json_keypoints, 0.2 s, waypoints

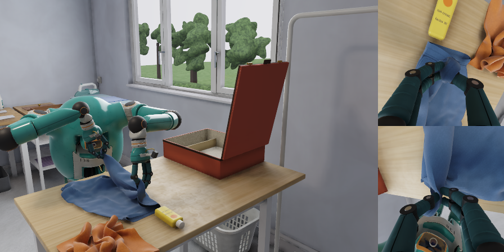R 332 10 143, -9 32 -95, 25 -91 -33, 0, tips 0 -10 146, 12 6 147, -12 5 147. L 652 102 103, 26 -4 -97, 50 -85 17, 0, tips 0 10 145, 12 -1 145, -12 -2 146. Base. Camera 1745 -223 624, -87 42 -25, 44 90 -1
{"right": {"points": [342.0, -27.8, 256.6, 329.1, 19.2, 146.4, 334.1, 0.9, 139.9], "thumb": [0.0, -9.8, 145.8], "index": [11.5, 5.5, 147.1], "middle": [-11.5, 5.2, 147.3]}, "left": {"points": [621.0, 107.2, 219.2, 657.1, 93.5, 105.1, 647.1, 110.5, 101.7], "thumb": [0.0, 10.2, 144.6], "index": [11.5, -1.4, 145.1], "middle": [-11.5, -2.0, 145.7]}, "base": [0.0, 0.0, 0.000]}

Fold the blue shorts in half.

{"right": {"points": [346.4, -45.8, 249.7, 332.0, 4.5, 141.3, 336.9, -13.6, 134.1], "thumb": [0.0, 18.7, 128.1], "index": [11.5, -18.0, 134.3], "middle": [-11.5, -18.9, 134.3]}, "left": {"points": [623.3, 100.9, 216.1, 661.2, 87.4, 102.6, 648.9, 102.6, 98.5], "thumb": [0.0, -15.4, 129.4], "index": [11.5, 17.7, 134.2], "middle": [-11.5, 18.2, 134.1]}, "base": [0.0, 0.2, 0.000]}
